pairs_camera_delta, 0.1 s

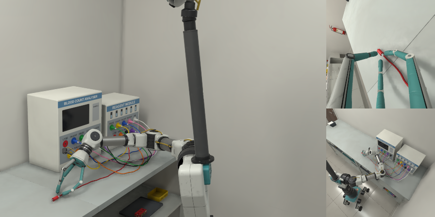R -448 360 1536, -38 74 -55, 23 65 72, 24, tips 0 -17 200, 17 10 200, -16 9 200. Base. Camera 1660, 6 -97 -23

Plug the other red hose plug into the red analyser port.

position x=-6 y=+14 z=-6 rotation rx=+0.0 ry=-0.4 rz=+0.0 grip=-8 thumb thumb_x=+0 thumb_y=+3 thumb_z=-1 index index_x=-5 index_y=-3 index_z=-1 middle middle_x=+4 middle_y=-2 middle_z=-1 | base forward=+0 left=+0 turn_left=+0.0
